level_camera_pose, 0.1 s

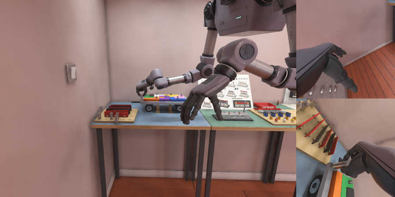R -48 289 1261, -1 86 51, -95 -16 27, 3, tips 15 34 124, 21 59 125, 5 45 63, -12 43 56, -28 40 51. L 170 193 517, 3 100 -9, 99 -2 12, 96, tips 15 12 123, 26 -105 124, 5 -106 125, -16 -106 122, -40 -102 103. Base. Camera 415, 0 24 97, 100 0 0
R488572565499586551405484527003t500500500i500500500m500500500r500500500l500500500 L542548379503600491599498512096t500500500i500500500m500500500r500500500l500500500 B500500500

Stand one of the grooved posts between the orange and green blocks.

R488574565499586551405484527000t502508498i499492497l500499501
